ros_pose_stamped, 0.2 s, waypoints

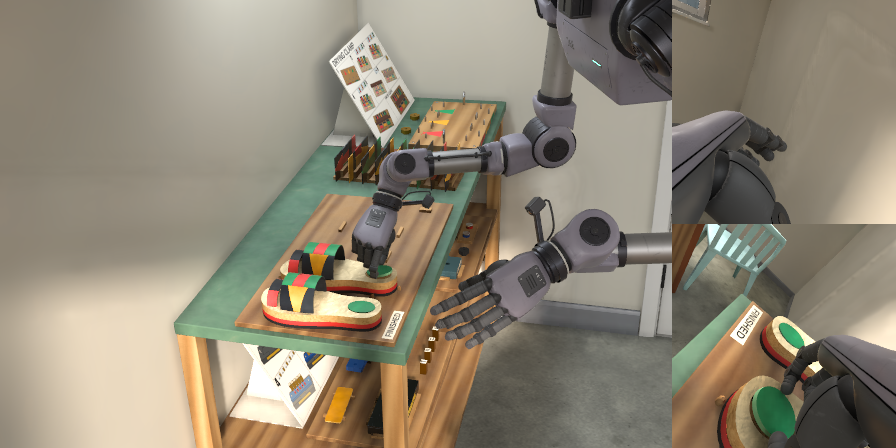R 433 -194 51, 14 -4 -99, 52 85 4, 22, tips 15 21 108, 23 71 110, 5 45 66, -12 42 59, -27 39 53. L 390 323 296, 76 -38 -53, -52 -84 -14, 96, tips 15 12 123, 26 -105 124, 5 -106 125, -16 -106 122, -40 -102 103. Base. Camera 658 1403 1010, -8 -88 -46, -99 12 -6
right_pose: {position: {x: 0.4329, y: -0.1936, z: 0.0511}, orientation: {x: 0.274, y: 0.959, z: 0.000, w: 0.072}}
right_gripper: {position: 0.0220}
right_thumb: {thumb_x: 0.0153, thumb_y: 0.0206, thumb_z: 0.1083}
right_index: {index_x: 0.0231, index_y: 0.0706, index_z: 0.1097}
right_middle: {middle_x: 0.0050, middle_y: 0.0446, middle_z: 0.0662}
right_ring: {ring_x: -0.0116, ring_y: 0.0421, ring_z: 0.0589}
right_little: {little_x: -0.0275, little_y: 0.0392, little_z: 0.0534}
left_pose: {position: {x: 0.3902, y: 0.3234, z: 0.2959}, orientation: {x: 0.831, y: -0.272, z: 0.480, w: 0.072}}
left_gripper: {position: 0.0960}
left_thumb: {thumb_x: 0.0150, thumb_y: 0.0120, thumb_z: 0.1231}
left_index: {index_x: 0.0259, index_y: -0.1054, index_z: 0.1244}
left_middle: {middle_x: 0.0050, middle_y: -0.1062, middle_z: 0.1253}
left_ring: {ring_x: -0.0161, ring_y: -0.1064, ring_z: 0.1217}
left_little: {little_x: -0.0397, little_y: -0.1020, little_z: 0.1032}
base: {forward: 0.0000, left: 0.0000, turn_left: 0.000}

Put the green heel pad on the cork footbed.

right_pose: {position: {x: 0.4356, y: -0.1953, z: 0.0491}, orientation: {x: 0.274, y: 0.959, z: 0.000, w: 0.073}}
right_gripper: {position: 0.0069}
right_thumb: {thumb_x: 0.0165, thumb_y: 0.0237, thumb_z: 0.1075}
right_index: {index_x: 0.0231, index_y: 0.0677, index_z: 0.1087}
right_middle: {middle_x: 0.0050, middle_y: 0.0446, middle_z: 0.0663}
right_ring: {ring_x: -0.0117, ring_y: 0.0421, ring_z: 0.0590}
right_little: {little_x: -0.0276, little_y: 0.0386, little_z: 0.0528}
left_pose: {position: {x: 0.3905, y: 0.3232, z: 0.2960}, orientation: {x: 0.831, y: -0.272, z: 0.480, w: 0.072}}
base: {forward: 0.0001, left: 0.0002, turn_left: 0.000}
